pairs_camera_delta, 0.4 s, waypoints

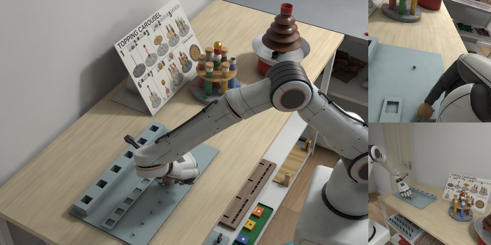R -48 176 1710, -19 56 81, 77 -42 47, 11, tips 21 43 176, 22 90 178, 9 62 103, -14 57 91, -30 56 82. Base. Camera 1290, 0 -76 -66

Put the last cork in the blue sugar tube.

position x=+0 y=-26 z=-16 grip=-11 thumb thumb_x=+1 thumb_y=+6 thumb_z=-2 index index_x=+0 index_y=-6 index_z=-1 middle middle_x=+0 middle_y=+0 middle_z=-7 ring ring_x=+0 ring_y=+0 ring_z=-6 little little_x=+1 little_y=+1 little_z=-5 | base forward=+0 left=+0 turn_left=+0.0
